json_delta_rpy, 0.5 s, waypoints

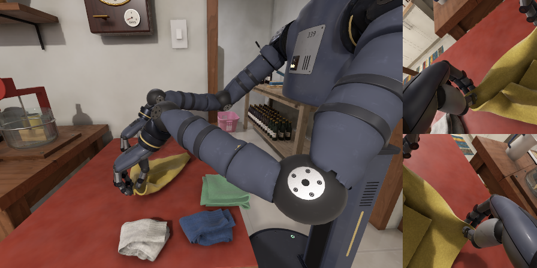R 654 -72 857, 1 0 -100, 87 49 1, 1, tips 17 43 122, 21 60 125, 4 58 125, -12 53 122, -28 55 109. L 596 117 855, 0 1 -100, -100 -6 0, 2, tips 17 -42 122, 21 -58 125, 4 -60 124, -12 -54 121, -28 -56 110. Base. Camera 417 548 1161, -1 -94 -35, -100 2 -3

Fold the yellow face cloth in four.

{"right": {"position": {"x": 2.0, "y": -14.1, "z": 67.1}, "rotation": {"roll": 3.0, "pitch": -5.9, "yaw": -4.4}, "grip": 0.00, "thumb": {"thumb_x": 0.1, "thumb_y": 14.1, "thumb_z": -6.0}, "index": {"index_x": -0.2, "index_y": -12.9, "index_z": -5.0}, "middle": {"middle_x": 0.3, "middle_y": -6.0, "middle_z": -2.7}, "ring": {"ring_x": 0.0, "ring_y": -0.1, "ring_z": 0.0}, "little": {"little_x": 0.1, "little_y": 0.0, "little_z": 0.0}}, "left": {"position": {"x": 15.8, "y": -9.4, "z": 67.8}, "rotation": {"roll": 0.3, "pitch": -6.8, "yaw": -4.6}, "grip": 0.01, "thumb": {"thumb_x": 0.3, "thumb_y": -12.3, "thumb_z": -5.2}, "index": {"index_x": -0.1, "index_y": 10.1, "index_z": -3.3}, "middle": {"middle_x": 0.2, "middle_y": 4.3, "middle_z": -1.8}, "ring": {"ring_x": 0.0, "ring_y": -0.6, "ring_z": 0.0}, "little": {"little_x": 0.1, "little_y": 0.3, "little_z": 0.0}}}
